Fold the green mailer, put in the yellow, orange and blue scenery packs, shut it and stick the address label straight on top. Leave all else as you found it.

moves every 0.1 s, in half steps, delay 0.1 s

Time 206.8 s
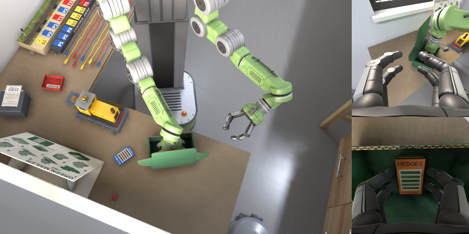C567 R501856355501600496599500514068t518458646i518542646m482542647r482459647e465788425 L561796358428547449442500582034t519525647i518475646m482475647r482525646e561773452

R497468503497500499500
R498442505496500499500
R496418508493502498500 L497498503
R486406507491502499500e491482516
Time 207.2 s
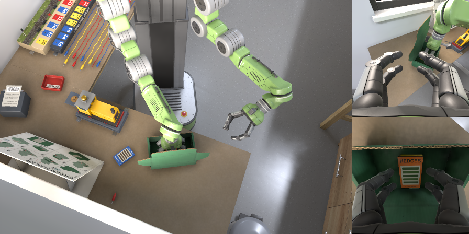C567 R501848355501600494599500514068t518458646i518542646m482542647r482458647e465787427 L561796358428547449442500582034t519525647i518475646m482475647r482525646e561773452

R452430502493508498500e476494515
R415462494497516499500e462504512
R392486490499520498500
R388490489499520498500
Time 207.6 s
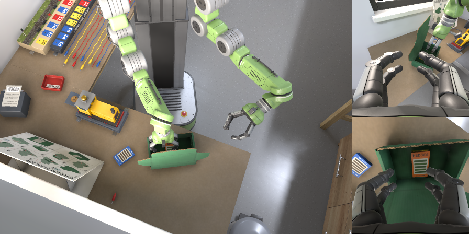C567 R493836355502599489600499508068t518458646i518542646m482542647r482458647e460786431 L562796358428547449442500582034t519525647i518475646m482475647r482525646e561772452

R389490493499524498500
R395486497499528498500
R413484506504538499500
R433484514506548500500
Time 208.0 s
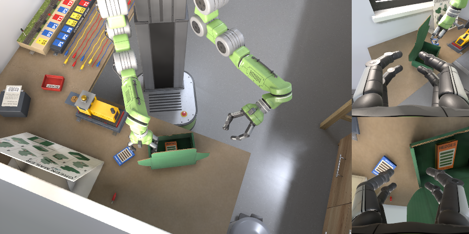C567 R468834353502599489599497488068t518458646i518542646m482542647r482458647e450787434 L561796358428547449442500582034t519525647i518475646m482475647r482525646e561772452

R438490512509552501500
R436498504511554500500
R433504492510554498500
R436508483510552498500
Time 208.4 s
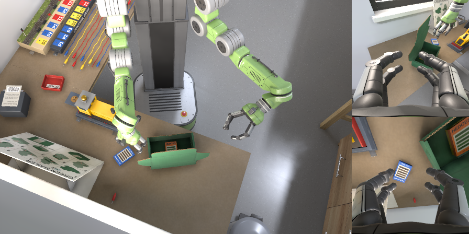C567 R455833355499600495588498453068t518458646i518542646m482542647r482458647e446783434 L561796358428547449442500582034t519525647i518475646m482475647r482525646e561772452

R444514473508552497500
R457524469504550499500
R475554477500536500500
R488578491500518500500
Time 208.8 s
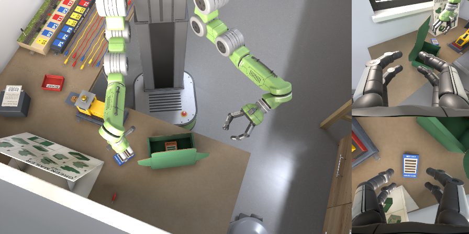C567 R445837349500600500566500424068t518458646i518542646m482542647r482458647e442780427 L561796358428547449442500582034t519525647i518475646m482475647r482525646e561773452

R496562501
R501524502
R501502502
hold
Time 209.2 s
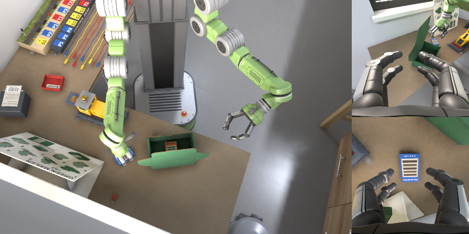C567 R444847348500600501562500422068t518458646i518542646m482542647r482458647e441784425 L561796358428547449442500582034t519525647i518475646m482475647r482525646e561772452

hold
hold
R501498502
R503498501 L501498502
hold
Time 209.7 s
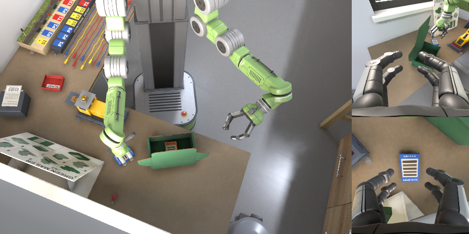C567 R444847348500600500562500422068t518458646i518542646m482542647r482458647e441784425 L561796358428547449442500582034t519525647i518475646m482475647r482525646e561772452

hold
hold
R499522504
R500544506
